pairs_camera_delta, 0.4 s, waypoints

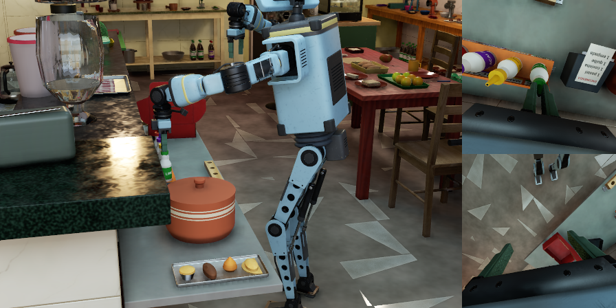R 25 -487 2904, 0 95 32, -39 30 -87, 110. L -257 -24 2304, 0 95 32, 21 32 -92, 11. Base. Camera 917, 0 -94 -33

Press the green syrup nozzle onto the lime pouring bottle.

R: position x=-1 y=-1 z=-1 rotation rx=+0.1 ry=+0.0 rz=+0.0 | L: position x=+1 y=+20 z=+6 rotation rx=+0.1 ry=+0.0 rz=-0.1 grip=-11 | base forward=+0 left=+0 turn_left=+0.0
